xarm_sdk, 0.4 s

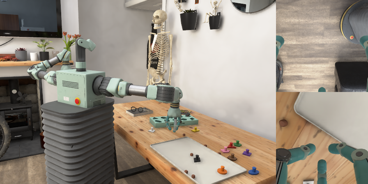R 328 -526 72, 0 -1 -100, -91 42 -1, 29, tips 0 -22 146, 19 11 146, -20 12 146. L 276 458 287, 0 0 -100, 0 -100 0, 142, tips 0 82 147, 71 -41 147, -71 -41 147. Base. Camera -958 -1070 609, 82 53 -21, 55 -84 2
right.set_servo_cartesian([327.5, -526.0, 72.5, -179.6, -0.2, -115.1])
right.set_gripper_position(172)
right.move_thumb(0.0, -22.2, 146.2)
right.move_index(19.0, 11.3, 146.3)
right.move_middle(-19.8, 11.6, 146.1)
left.set_servo_cartesian([276.5, 457.7, 287.0, -180.0, 0.1, 0.0])
left.set_gripper_position(850)
left.move_thumb(0.0, 82.0, 146.6)
left.move_index(71.1, -41.0, 146.5)
left.move_middle(-71.1, -41.0, 146.5)
base.move(0.0, 0.0, 0.0)

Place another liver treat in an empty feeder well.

right.set_servo_cartesian([235.5, -594.7, 73.2, -179.8, -0.1, -116.9])
right.set_gripper_position(173)
right.move_thumb(0.0, -22.4, 146.3)
right.move_index(18.9, 11.3, 146.3)
right.move_middle(-19.6, 11.5, 146.8)
left.set_servo_cartesian([276.6, 457.8, 286.9, -179.9, 0.1, 0.0])
